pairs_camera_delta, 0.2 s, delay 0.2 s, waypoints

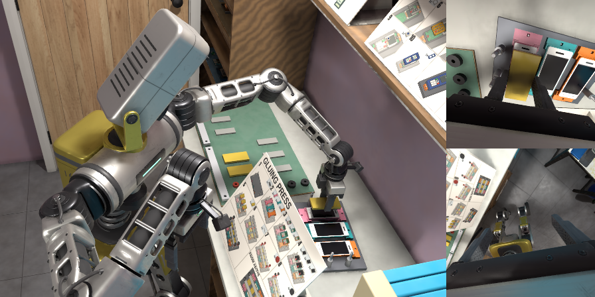R -71 192 976, -5 75 66, -48 56 -68, 110. L 330 172 1538, -6 75 66, 11 66 -74, 43. Base. Camera 1211, 5 -75 -66

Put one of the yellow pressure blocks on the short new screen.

R: position x=+1 y=+0 z=+0 | L: position x=-1 y=+25 z=+23 rotation rx=-0.1 ry=+0.5 rz=-0.4 grip=-10 | base forward=+0 left=+0 turn_left=+0.0
